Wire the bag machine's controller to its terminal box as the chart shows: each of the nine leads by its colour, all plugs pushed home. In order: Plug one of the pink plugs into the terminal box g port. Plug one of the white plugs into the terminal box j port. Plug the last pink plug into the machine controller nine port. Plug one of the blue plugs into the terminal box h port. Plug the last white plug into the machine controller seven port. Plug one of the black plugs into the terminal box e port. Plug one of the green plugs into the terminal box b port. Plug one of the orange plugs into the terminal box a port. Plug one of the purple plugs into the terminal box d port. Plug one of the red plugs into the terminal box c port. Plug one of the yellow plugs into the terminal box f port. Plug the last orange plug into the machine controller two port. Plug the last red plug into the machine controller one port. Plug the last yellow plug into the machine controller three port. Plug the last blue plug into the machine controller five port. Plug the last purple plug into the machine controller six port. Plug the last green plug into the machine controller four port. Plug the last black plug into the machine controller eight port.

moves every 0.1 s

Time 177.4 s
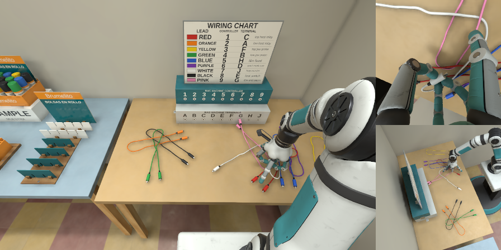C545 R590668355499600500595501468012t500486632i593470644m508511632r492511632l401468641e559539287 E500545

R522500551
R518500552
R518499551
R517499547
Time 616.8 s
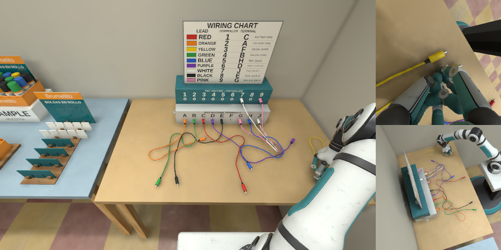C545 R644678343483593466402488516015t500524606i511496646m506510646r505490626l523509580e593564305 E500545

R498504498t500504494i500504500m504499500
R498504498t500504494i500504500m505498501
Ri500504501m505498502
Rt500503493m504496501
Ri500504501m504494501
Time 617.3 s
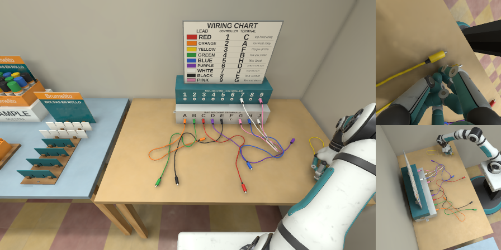C545 R644678343483593466402488516016t500524605i511496647m507510647r504490626l523509580e593564305 E500545

hold
R498502497
R498499497t500504494i500505500
R497496497501501500500i500506499m505497499
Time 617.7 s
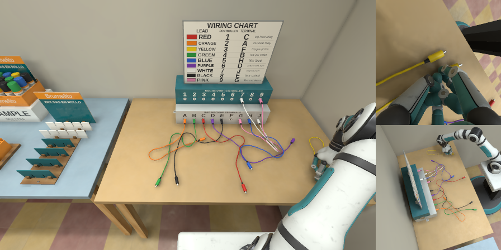C545 R643677342483593466402488517016t500524606i513496648m508509648r504490626l523509580e593563304 E500545

R497492497501502500500i500506498m505499499
R496489497500502500500t500503493i501505498m506502500
R496488498500502500500i501504498m504501499
R496491499i499502498m500499498
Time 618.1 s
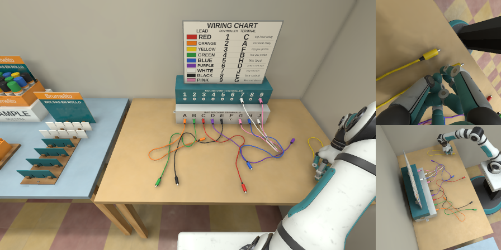C545 R642673342482593467403488519019t500524605i516498648m512513648r504490626l523509580e591561303 E500545

R498494499500501500500i495500497m496495496
hold
R499498499
hold
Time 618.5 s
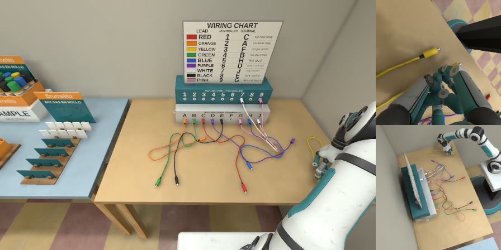C545 R641673342482593467403488520016t500524605i512496646m508511646r504490626l523509580e591560302 E500545

hold
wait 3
R490499495500502500500
R480499491500504500500
R471499488500505499500
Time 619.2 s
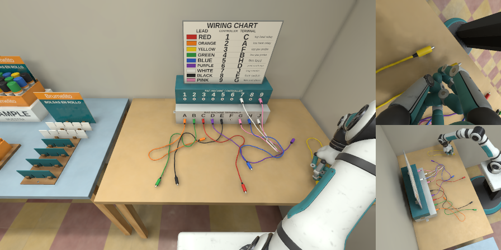C545 R637673340481593468403488523016t500524606i512496646m508511646r505490626l523509579e589558301 E500545

R466499487500507500500
R463498487500509500500
R463498488500509500500
R462498491500509500500
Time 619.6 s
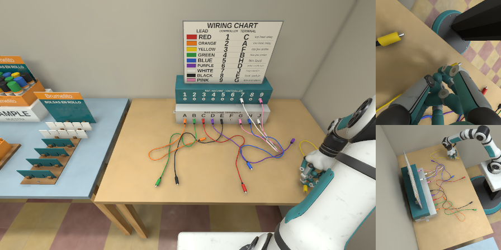C545 R622672335478593470407489534016t500524605i512496646m508511646r504490626l523509579e581550296 E500545

R462497493500509501500
R462496493500509501500
R462496494500510500500
R462497495500510500500
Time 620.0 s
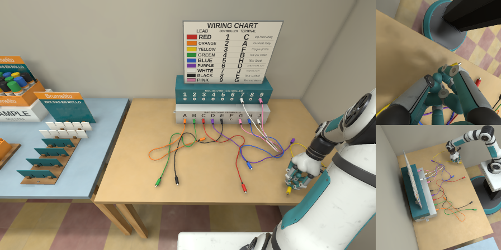C545 R605671333474593473413489547016t500524605i512496646m508511646r504490626l523509580e573544291 E500545

R462497497500509501500
R463496497500509501500
R463496497500510501500
R462497498501510501500
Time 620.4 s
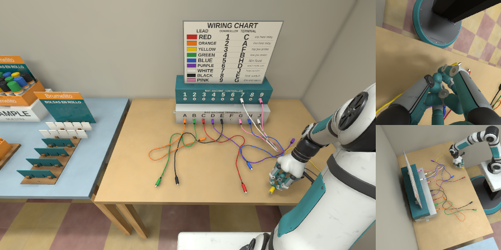C545 R588670332470593477420489559016t500524605i511496646m508511646r504490626l523509579e565540287 E500545

R462497499501510501500
R462497500500511500500
R463498501500511500500
R463498502500511501500
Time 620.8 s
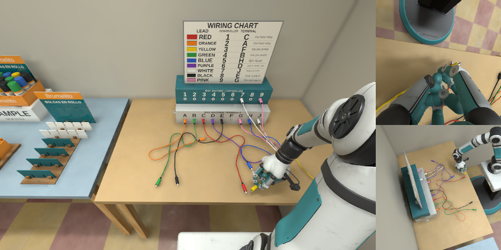C545 R571669332468593483431489571016t500524604i512496646m508511646r504490626l523509580e558537282 E500545

R463498502500511501500
R464498504500511501500
R464498505501511501500
R465498508501511501500
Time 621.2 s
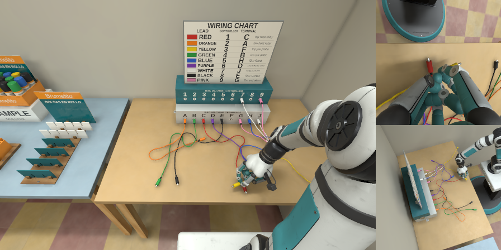C545 R555669335465593489444489582016t500524606i512496646m508511646r505490626l523509579e553536277 E500545

R466498511500512501500
R471498515500515501500
R475499518501517501500
R481499520501519501500
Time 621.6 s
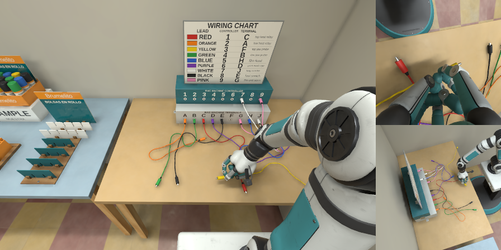C545 R542668341463593497463488592016t500524605i512496646m508511646r504490626l523509580e550535276 E500545

R486498522500521500500
R490498524500522500500
R494498525501521501500
R498498526501521501500
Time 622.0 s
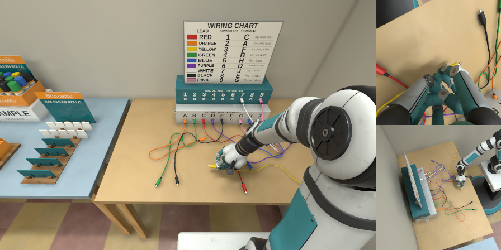C545 R537668351464593507490489599016t500524606i511496646m508511646r505490626l523509579e549535278 E500545

R501498526501520501500
R504498527501519500500
R506498527500519500500
R506498522500515500500
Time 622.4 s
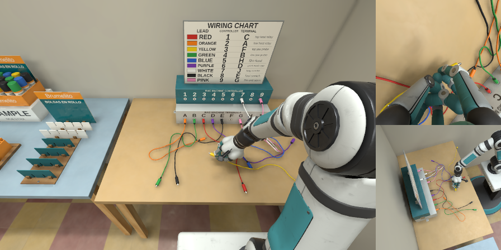C545 R538668365468593519524489596016t500524605i511496646m508511646r504490626l523509579e549537282 E500545

R506498516501511500500
R504499509501506500500
R502499502
hold
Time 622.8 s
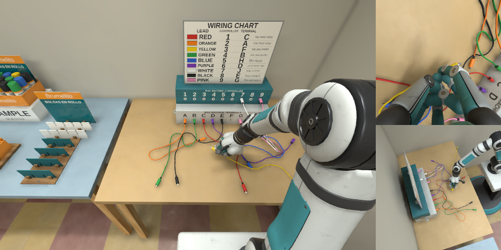C545 R539667369470593522534489593016t500524605i511496646m508511646r504490626l523509580e549537284 E500545

hold
hold
hold
hold
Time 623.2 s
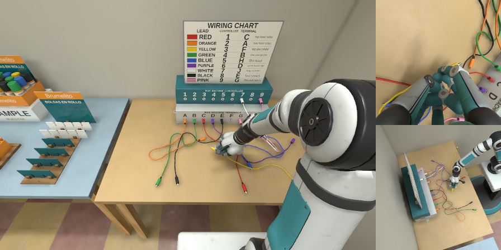C545 R539667369470593522534488593016t500524606i511496646m508511646r505490626l523509579e549537284 E500545

R501499499
R502499499
hold
hold
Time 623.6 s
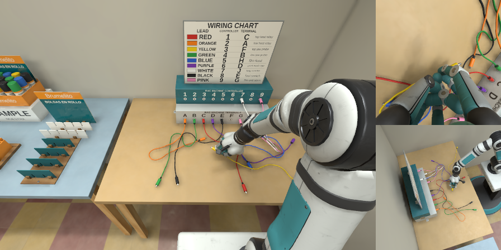C545 R540667369470593522534488593016t500524605i511496646m508511646r504490626l523509580e549537284 E500545

hold
hold
R504499506500505500500
R509498513500510500500
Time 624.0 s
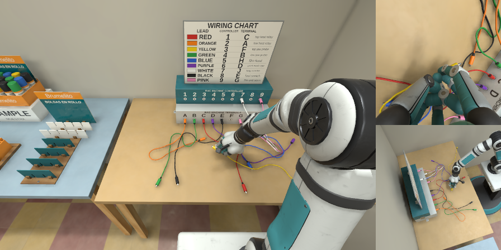C545 R540667371471593523536488592016t500524606i511496646m508511646r505490626l523509579e549537285 E500545

R512497518500514500500
R512497521500516500500
R512497522501516500500
R513497522501516500500
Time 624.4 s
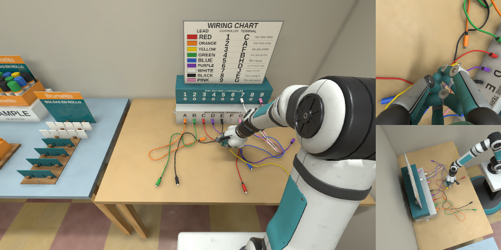C545 R546666381477593530559488580016t500524605i511496646m508511646r504490626l523509579e550538288 E500545

R513497522500515500500
R513498522500515500500
R513500522500516500500
R513501522500516500500
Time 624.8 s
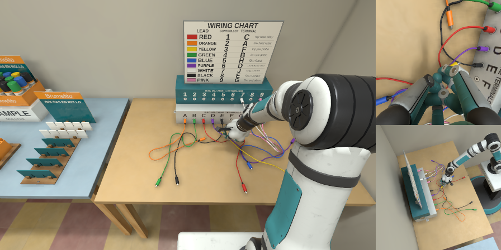C545 R552666391485593534576489564016t500524605i511496646m508511646r504490626l523509580e551541293 E500545

R514503523500515499500
R514504523500515499500
R513505522499515500500
R513505523499515500500
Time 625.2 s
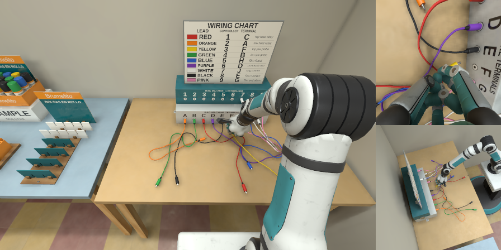C545 R558669402493594534589490545016t500524605i511496646m508511646r504490626l523509579e552544301 E500545

R513505524500514499500
R511505523500512499500
R507503520500508500500
R504502516500504500500
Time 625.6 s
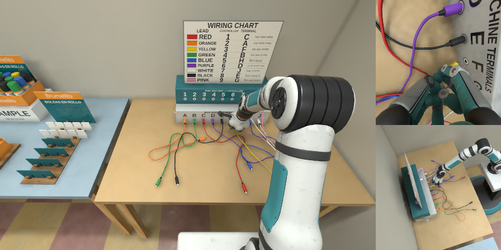C545 R562671411499594534594490532016t500524605i511496646m508511646r504490626l523509580e552550309 E500545

R502500508
hold
hold
hold
